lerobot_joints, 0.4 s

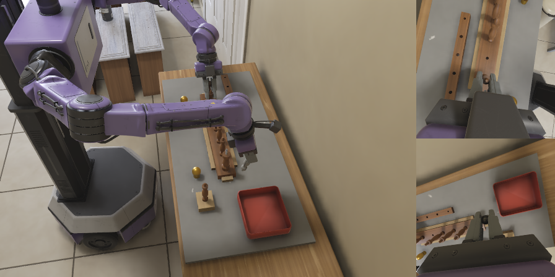R joints 117 52 52 76 90 73 -5, 633 -375 175, 28 9 -96, 4 -100 -8, 17. L joints 81 28 89 90 74 68 138, 530 -23 97, 7 -47 -88, -99 -13 -1, 17. Torso joints 638. Base. Camera 487 -1022 988, 2 66 -75, 100 -3 0
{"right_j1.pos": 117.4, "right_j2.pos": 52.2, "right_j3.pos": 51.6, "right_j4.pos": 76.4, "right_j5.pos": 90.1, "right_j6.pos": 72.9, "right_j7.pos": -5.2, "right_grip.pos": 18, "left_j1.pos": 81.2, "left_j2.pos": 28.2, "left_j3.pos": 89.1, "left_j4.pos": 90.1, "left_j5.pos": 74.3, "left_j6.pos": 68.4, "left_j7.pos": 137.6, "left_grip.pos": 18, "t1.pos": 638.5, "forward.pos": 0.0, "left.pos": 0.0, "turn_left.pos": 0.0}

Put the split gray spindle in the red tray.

{"right_j1.pos": 110.5, "right_j2.pos": 44.2, "right_j3.pos": 47.4, "right_j4.pos": 56.0, "right_j5.pos": 89.9, "right_j6.pos": 79.8, "right_j7.pos": 11.3, "right_grip.pos": 0, "left_j1.pos": 80.7, "left_j2.pos": 27.6, "left_j3.pos": 88.5, "left_j4.pos": 89.3, "left_j5.pos": 74.2, "left_j6.pos": 68.5, "left_j7.pos": 137.4, "left_grip.pos": 0, "t1.pos": 638.0, "forward.pos": 0.0, "left.pos": 0.0, "turn_left.pos": 0.0}
